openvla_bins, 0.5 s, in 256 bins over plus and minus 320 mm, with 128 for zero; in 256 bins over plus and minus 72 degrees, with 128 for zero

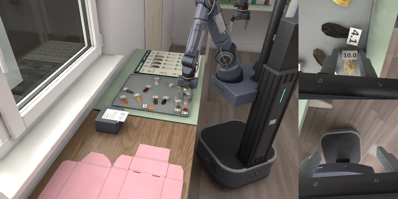R 629 -498 1702, 0 82 57, 94 -20 29, 110. L 215 -21 1404, 0 82 58, 96 15 -22, 38. Base. Camera 815, 0 -82 -58

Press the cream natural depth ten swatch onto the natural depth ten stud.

128 128 128 128 128 128 255 128 129 129 128 128 128 49 128 128 128
